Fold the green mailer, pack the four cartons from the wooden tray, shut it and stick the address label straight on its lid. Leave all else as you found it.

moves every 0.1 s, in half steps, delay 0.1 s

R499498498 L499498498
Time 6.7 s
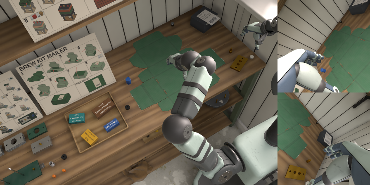C559 R599734444501600500455501589081t513490603i518589604m503590605r489590602e669693396 L517727406500600500545500410081t513510603i518411604m503411605r489410602e509686321

R501496498 L499496498
R501486498e499488502 L501488498e501488502
R501474498e499474502 L501474498e499474502
R499462496e499462502 L501462496e499464502
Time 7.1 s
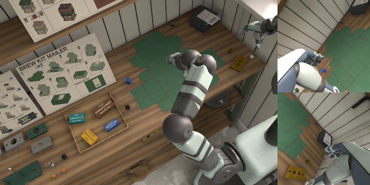C559 R599732445501600500455501589081t513490603i518589604m503590605r489590602e668692396 L518725407500600500545500410081t513510603i518411604m503411605r489410602e509685321

R499452496e498458499 L499452496e502458501
R501448498e495454497 L499446498e507456502
R501454498e498458499 L499454498e503458503
R499458498e499460502 L501460498e499460502
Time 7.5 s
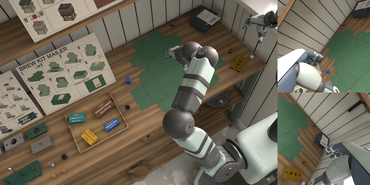C559 R599722444501600500455501590081t513490603i518589604m503590605r489590602e668683395 L517715407500600500545500411081t513510603i518411604m503411605r489410602e510676321

R499460498e499460502 L501460498e499460502
R499458498e499460502 L499458498e501460502
R501458498e498460501 L499458496e501460502
R501458498e498460501 L501458496e501460502
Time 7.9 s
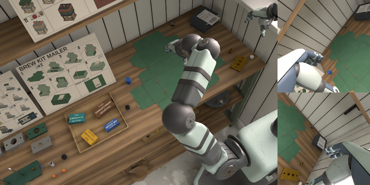C559 R599713445501600499455501590081t513490603i518589604m503590605r489590602e668674395 L517706407500600500545500411081t513510603i518411604m503411605r489410602e510667321

R499460496e499460502 L501460498e499460502
R499458496e499458502 L501458498e499460502
R499458498e498458501 L499458498e501460502
R501460498e499460502 L499460498e501460502
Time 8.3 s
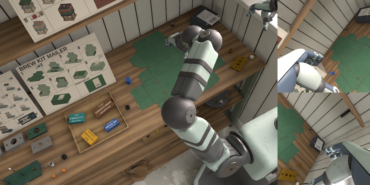C559 R599703444501600500455501589081t513490603i518589604m503590605r489590602e668665395 L517696407500600500545500410081t513510603i518411604m503411605r489410602e510657321

R501458498e499460502 L501458498e501460502
R501460498e499460502 L501460498e499460502
R499468496e502464506 L501470496e492464502
R499482496e502476506 L499484496e492476502
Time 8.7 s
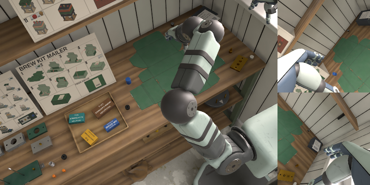C559 R599695445501600500455501590081t513490603i518589604m503590605r489590602e668656395 L518688407500600500545500410081t513510603i518411604m503411605r489410602e510648321

L499494498
R505500503 L506494500
hold
L503496497
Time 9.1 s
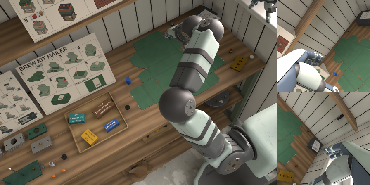C559 R598694445501600500455501590081t513490603i518589604m503590605r489590602e668654396 L518687407500600500545500410081t513510603i518411604m503411605r489410602e509646321

R501496496
hold
B499503500
B497512503
B494527506
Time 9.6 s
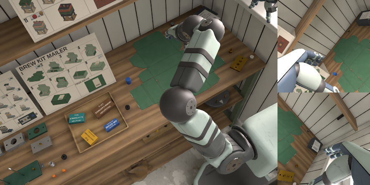C559 R599694445501600499455501589081t513490603i518589604m503590605r489590602e668654396 L518687406500600499545500410081t513510603i518411604m503411605r489410602e509646321

B492540509
B490549511
B489550512
B490545511
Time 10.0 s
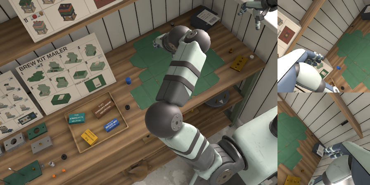C559 R583694434501600500453501588081t513490603i518589604m503590605r489590602e653653387 L503687394500600500547500412081t513510603i518411604m503411605r489410602e495646308

B492534508
B496519504
hold
hold
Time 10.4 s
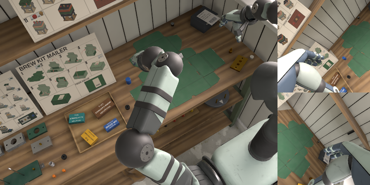C559 R566694422501600500451501587081t513490603i518589604m503590605r489590602e640654378 L487687380500600500549500413081t513510603i518411604m503411605r489410602e485646296

hold
hold
hold
hold
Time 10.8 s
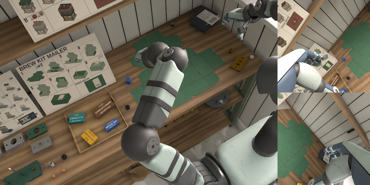C559 R568695425501600499451501587081t513490603i518589604m503590605r489590602e640654379 L490687383500600499549500413081t513510603i518411604m503411605r489410602e485646296

hold
hold
hold
hold
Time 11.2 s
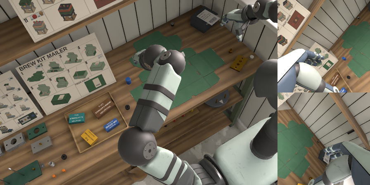C559 R567694423501600500451501587081t513490603i518589604m503590605r489590602e639654379 L488687381500600500549500413081t513510603i518411604m503411605r489410602e484646296

R493534522t500502501i500499501m500499500r500499500 L491536519t500498500i500501500m500501500r500501500
R487568547498500499500t500509502i500495501m500497500r500498500 L482576540498500499500t500491502i500505501m500503500r500502500
R483582562t500502500i500499500m500499500 L477592554495500497500t500496501i500503501r500502500
R484584566496500499500t500501500i500500499m500498500r500498500 L478590557t500500501i500501500r500502500
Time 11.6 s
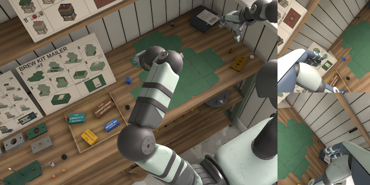C559 R566701428501600499451502587081t513492604i518586605m503589605r489589602e638656383 L487695386500600499549499413081t513508604i518413605m503411605r489411602e482648301

R489582561t500497499 L481588553498500499500i500499500
R491578554498500499500t500499500i500502499m500497500r500498500 L483586546498500499500t500501500i500501500m500502500r500502500
R489576553m500498500 L483584544498500499500
R486578557499500498500t500502501i500503499 L479586547t500498500i500502500
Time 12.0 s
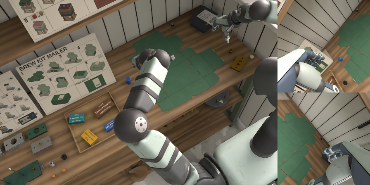C559 R563720443503600495451505587079t513493604i517583606m503587605r490587602e633663392 L482716399502600496549495413081t513507604i518414605m503414605r490413602e478655313

R487580559498500499500t500504501i500504499r500499500e464544543 L478588551498500499500t500496501i500502501r500502500e491554562
R487582559t500511502i500501500m500498500r500498500 L478590551t500490502i500506501m500503500r500502500
R487582559498500501500t500501500i500502499 L478588551498500499500t500498500i500502500m500501500r500502500
R488578557498500499500t500503500r500497500 L480586549t500490501i500506500m500503500r500502500
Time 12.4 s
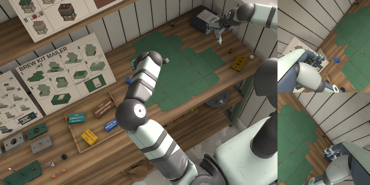C559 R560739456504600494451508587075t513497605i517584606m503585605r490585602e626672400 L478735410503600493549492413074t513503605i518417606m503416605r490415602e477666326

R488578557498500499500t500516501i500492502m500494501r500498500 L482586548499498498500t500505499i500497499m500501500
R486580557498500501500t500499499i500502499m500497500r500498500 L480586549498498499500t500499500i500501500m500502500r500502500
R488582555498500501500t500496499i500502499 L477586547498500499500t500489500i500507501m500505500
R488582551498500499500i500505498r500499500 L481588546t500501499i500500499m500502500r500502500
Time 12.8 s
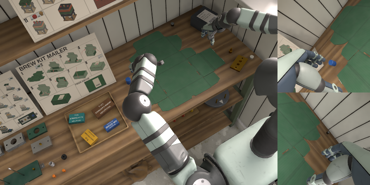C559 R557757470505599491451510586060t513507606i517578607m503580606r490582602e615683407 L473755422505599491550489414070t513501606i518419606m503418605r490417602e480680339

R492584539t500496499i500503498r500499500 L484590535500500500500t500497500i500503500m500503500
R493588527500500500500i500503498 L490592523498500501500t500508499i500495499m500499500
R497590513i500503498 L495594512
R501588502t500508501m500498500 L499592502t500505499
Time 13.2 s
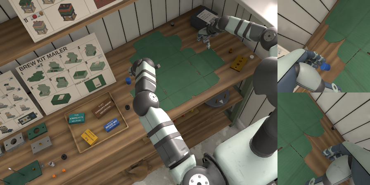C559 R555776480506599489451513586069t513498605i517579607m503581605r490581602e603698410 L470776430506599489549487414063t513497606i518422606m504421605r490419602e485697349

R501572498t501518501i500498500m500495500 L499574496i500499500m500499500
R501550496t500499500i501506498m500501500 L498550494
R500524494i501505498m500502500 L500526494
Ri501506498
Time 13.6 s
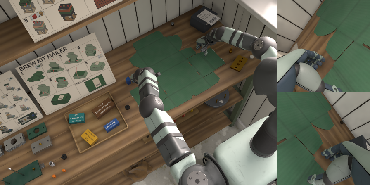C559 R555793481506599489451512586056t513509606i517576608m503578605r490581602e599709411 L469793431506599489549487414070t512502605i518419605m503420605r490419602e488710352

Ri500504498
Ri500504498
Ri500504498
Rt500507501m500498500
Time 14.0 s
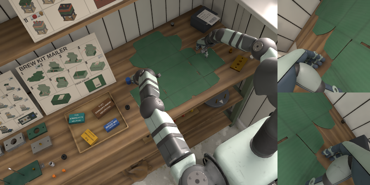C559 R555794480506599490451512586069t513499605i517579607m503581605r490581602e599710410 L469794431506599489549488414070t512502605i518419605m503420605r490419602e488711352

Rt501520500i500497500m500494500 L500498494
R500496494t502532497i500489501m500490499 L500496492
R500494492t500493499i500507498m500502500
Ri500508497
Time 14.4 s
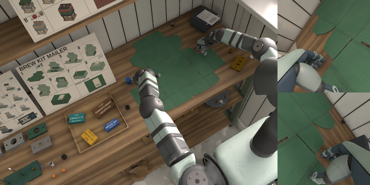C559 R555794480506599489451512586039t514521604i517570608m503573605r490581602e599710411 L469793431506599489549488414070t512502605i518419605m503420605r490419602e488710352

Ri500510497 L500498494
R501498498i500504498
R501500496i500504498 L500500494
R504506493i501504498 L502506493
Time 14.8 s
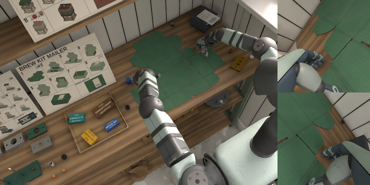C559 R555793480506599489451512586067t513499605i517577607m503580605r490581602e599710411 L469793431506599489549488414070t512502605i518419605m503420605r490419602e488710351

R506510490i501504498 L506512492
R506514490i500504498 L508514492
R506512490i500503498 L508516490
Ri500504497
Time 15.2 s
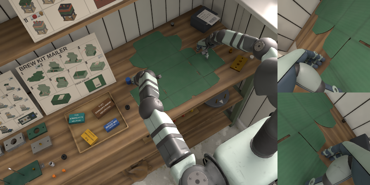C559 R556795479506599490451511586069t513498605i517578607m503581605r490581602e600710411 L470795430505599490550489414071t512502605i517419605m503419605r490419602e487711351

R503510495i500505496
Ri501504496 Li500502500
Rm500498501 Lm501502501
R502510493i500500501 L506512492
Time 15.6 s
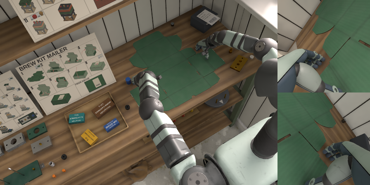C559 R556795479505599491451510586071t513498605i518582604m504582605r490581602e601710411 L470795430505600491550490414071t512502605i517418605m503418604r490419602e487711351

R503506487i500498502 L512510489m501502502
R503504481m500498501 L517508485i500502501
R504502476e513500503 L520504482
R505500472m500496501 L523504475i501500500m502505502e486496493
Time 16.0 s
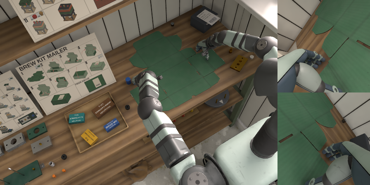C559 R556795477506599491451511586071t513498605i518581605m503583605r490581602e602709411 L471795429504599491550490414072t512502605i517420606m502416605r490419602e487709351

R507500463498498499500m500496501 L520504460497500497500i500499500m502506501
R508500450m500496501 L518506442497498497500m501507501
R508500444498496499500 L516506434
R508500444 L516506434497498497500i500501500m500506500
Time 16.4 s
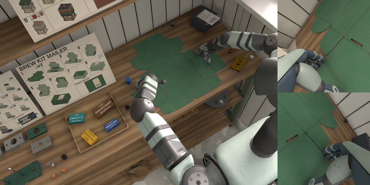C559 R558795469506599490450511586070t513498605i518581605m503579606r490581602e609706412 L475794421505599491550490414071t512502605i518418606m505418606r490419602e480704347

R509502446498496499500 L517506438497496497500
R509502448i500499500 L517506438m499504500
R513502447500496500500m501500500 L521506439496498499500
R517502448i500499500 L526506441496496499500
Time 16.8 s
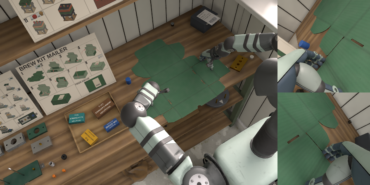C559 R560795458506599490448511585069t513498605i518581605m503579606r490581602e616702411 L479794409506599491552489415069t512502605i517419605m504421605r490419602e473699341

R520502451498496499500 L528506441
R521502453498496499500m500500499 L528506443498498499500
R521502453 L528506443498496499500m499502501e486500487
R520502458498498499500 L529506447
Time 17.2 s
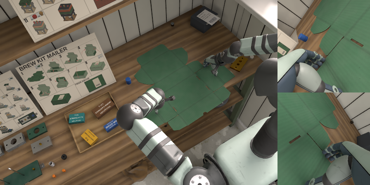C559 R564795448506599491446511583070t513498605i518581605m504580605r490581602e624699410 L484794397506599491554490417070t512502605i517419605m504421605r490419602e470696338

R519502464 L526506456m499502500
R516502473 L518506466i501501500
R509502485i500498501m500500501 L509506481m500503500
R503502495m500500501
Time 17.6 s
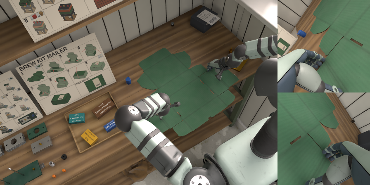C559 R567795442506599490445512583070t513498605i518581605m504580605r490581602e629698409 L489794390506599491555489417070t512502605i518419605m503420605r490419602e469695336

hold
Li500501500m501502501
R499504498
R496504501m500501501 L497506497 B498499500
R491504504i500499500 L490506501 B495497500
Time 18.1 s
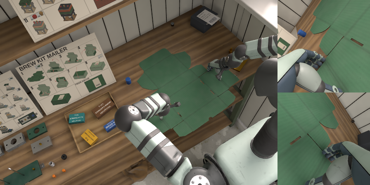C559 R567795442506599490445512583069t513498605i517580606m503579605r490581602e629698409 L489794390506599491555489417069t512502605i518420605m503420605r490419602e469695336

R485504506 L484506502m500501501 B492495500
R481504507 L483506505 B490494500
R481504507i500500499m500503500 L481506505i500499500m500500501 B490493501
R481504507 L481506505 B490493501
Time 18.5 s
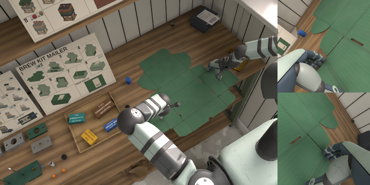C559 R567795442506599490445512583069t513498605i517580606m503580605r490581602e629698408 L489794390506599491555489417070t512502605i518420605m503419605r490419602e471695333

R483504506 L483506505m500501500 B491495500
R487504505 L488506501 B494497500
L493506498 B497498500
R496504499i501500501 Li500501500m500503500
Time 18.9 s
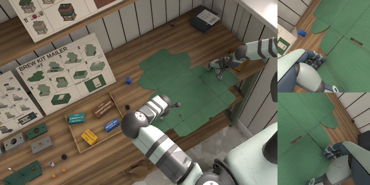C559 R568795442507599490445512583070t513498605i517580605m503581605r490581602e628698407 L489794389506599491555489417071t512502605i518419605m504418605r490419602e474695330

L499506496
hold
hold
R500494500500500500500t500499500 L498496501500500500500i500501500m500503501
R502470501500496500500i501502500m500499500 L496476509504502501500
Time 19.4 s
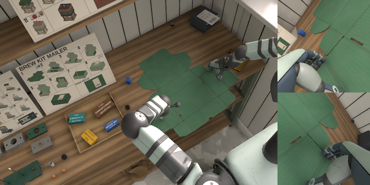C559 R567795442506599490445511583070t513498605i517579606m503582605r490581602e629698407 L489794389506599491555489417070t512502605i518419605m504419605r490419602e475695330

R503446497503492503500t500498500i500503500m500501500r500502500 L492458519509504502500i500502500r500501500
R490454463510488508500 L492464519518508506500t500499500i500501500m500499500
R473478429516484514500t500498500m500502500r500502500 L492478517525512510500m500499500r500501500
R463492413517480516500t500498500i500502500m500502500r500502500 L488488518528514511500t500499500r500501500
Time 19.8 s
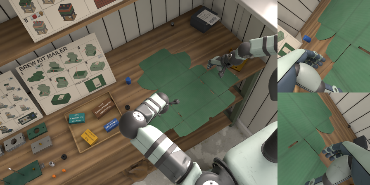C559 R567787439504600494440507580074t513496604i518583606m503582605r490583602e633694405 L487788394503600498552497415068t513502605i518421605m504422606r490420602e474692328

R457496408517480516500t500498500m500502500r500502500 L489492520530514511500t500499500i500501500m500501500r500501500
R457498408519480518500t500497500i500503500m500503500r500503500e505528505 L489494520530514511500t500497501i500503501r500501500
R459498407519480518500t500498500 L489494520528514511500t500490501i500507501m500503500r500502500
R461498407517480518500t500497499i500502499m500503500r500503500 L491492519528514513500t500499500i500502500m500500499
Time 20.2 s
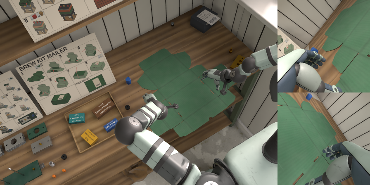C559 R557786420490599507429488570079t512494604i518585605m503585605r490585602e636697405 L485786399496598520542520412066t513500605i518422605m504422606r490421602e470694324

R460504411517480518500 L491492519530514513500t500491500i500505500m500502500e490522492
R470528433512486513500i500504499m500502500r500502500 L489492520530514511500t500505499i500497500m499500500e493524498
R483548459506492509500 L487494522530514511500t500501500i500501500m500502500r500501500
R491550482505496505500r500501500 L490492523530516511500t500504499i500497500m500501500
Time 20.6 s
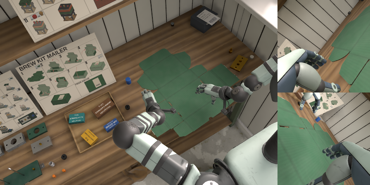C559 R549788402477596516423472557081t512491604i518585606m503588605r490588602e633707407 L482784404490591541530542415056t513494605i518426606m503423605r490422602e468698322

R498538494 L491492521530514511500i500499500r500502500
R501520498 L491498519528514511500t500495500i500502500m500502500
L492506519523512508500t500500499i500500499m500501500
R499502498 L494522518516508504500t500501500m500499500
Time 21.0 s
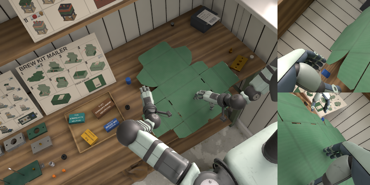C559 R548796400475595518423469555081t512491603i518588605m503588605r490589602e629715407 L479783410488579560517562423059t513497604i518425606m503424605r490424602e470705327

Rt501499500 L496536518t500502500i500498500m500499500
L511528518
L525510518
L521500509
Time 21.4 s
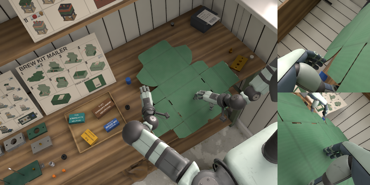C559 R548797400475595518422469555081t512490603i518588605m503588605r490589602e629716407 L479789414489574566513567427060t513497604i518424605m503424605r490424602e473714330

Rt501500500
Rt501501500 Lt501501500
hold
Rt501502500 Lt501501500
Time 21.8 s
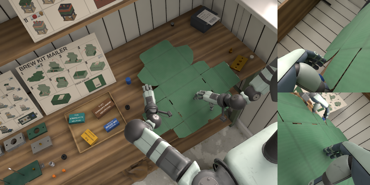C559 R548797400475595518422469555081t513489603i518588605m503588605r490589602e629716407 L482789416488574566513567427060t512496605i518424606m503424605r490424602e474714332

hold
Rt501503501 L502500499
L502500501t501501500
hold
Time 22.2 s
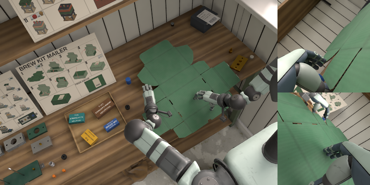C559 R548797400475595518422469555081t513490603i518588605m503588605r490589602e629716407 L482789416488574566513567427060t512497605i518424606m503424605r490424602e474714332

Rt501504501
hold
Rt501505501 Lt502502500
R499500498497500497500t500504500
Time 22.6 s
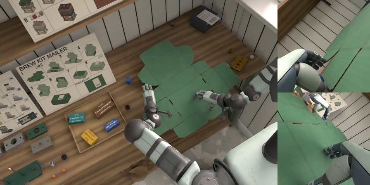C559 R548797400475595518422469555081t513491603i518588605m503588605r490589602e629716407 L482789416489574566513567427060t512497605i518424606m503424605r490424602e474714332

R498504499491500488500
R498504499485500483500
R500506500484500479500
R501506502484500477500m501500500
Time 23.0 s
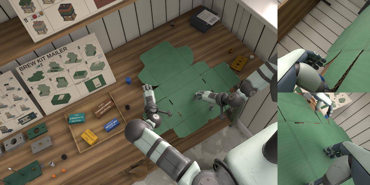C559 R548797400482598512421479557081t513494603i518588605m503589605r490589602e627711408 L482789416488574566513567427060t512497605i518424606m503424605r490424602e474714332

R501504502484500477500
R499502502483500475500 L507490502
R499500502483498475500 L520474507
R502500499487500481500m501499502 L530464513
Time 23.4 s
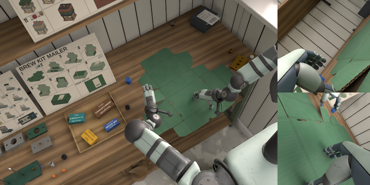C559 R547796400498600501419498558081t514494603i518588605m503589604r490589602e619703408 L482789416488574566513567427061t512498604i518424606m503424605r490424602e474714332

Rt499497501 L538462517
L542466520t505500500e504480507
R506510498t499497500m501499501 L543472522e508488508
Re501510502 L543482524t504499500e514496513
